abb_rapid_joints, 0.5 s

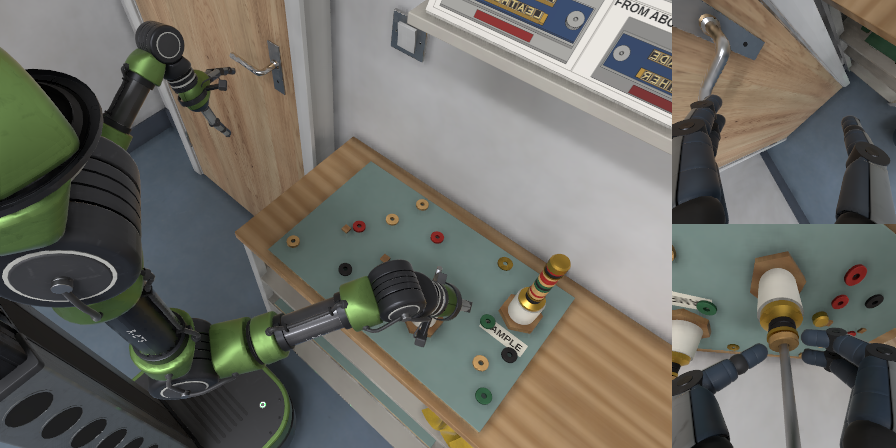R joints 33 -7 114 0 -61 -138, 483 -407 930, 42 25 -87, -44 89 4, 33, tips 0 -25 129, 12 25 131, -12 25 132. L joints 9 0 120 18 -116 28, 530 258 997, 64 10 -76, -61 -53 -59, 126, tips 0 75 145, 12 -74 147, -12 -74 147. Torso joints 702. Base. Camera 80 -552 1775, 39 39 -83, 68 -73 -2
T_ROB_R: MoveAbsJ [32.7,-7.1,113.8,0.3,-60.9,-137.8], vmax, fine, tool0;
T_ROB_R: g_MoveTo 32.6;
T_ROB_R: Set_thumb [0.0,-24.8,128.9];
T_ROB_R: Set_index [11.5,24.8,130.9];
T_ROB_R: Set_middle [-11.5,25.0,131.6];
T_ROB_L: MoveAbsJ [8.6,-0.2,120.5,17.9,-115.6,28.1], vmax, fine, tool0;
T_ROB_L: g_MoveTo 126.1;
T_ROB_L: Set_thumb [0.0,75.2,145.4];
T_ROB_L: Set_index [11.5,-74.1,146.5];
T_ROB_L: Set_middle [-11.5,-74.1,146.5];
Set_torso [701.9];
Set_base [0.0,0.0,0.0];

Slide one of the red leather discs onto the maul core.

T_ROB_R: MoveAbsJ [34.3,-7.4,118.6,1.2,-66.0,-140.3], vmax, fine, tool0;
T_ROB_R: g_MoveTo 35.4;
T_ROB_R: Set_thumb [0.0,-26.1,129.1];
T_ROB_R: Set_index [11.5,25.9,130.8];
T_ROB_R: Set_middle [-11.5,26.1,130.8];
Set_base [0.1,0.0,0.0];
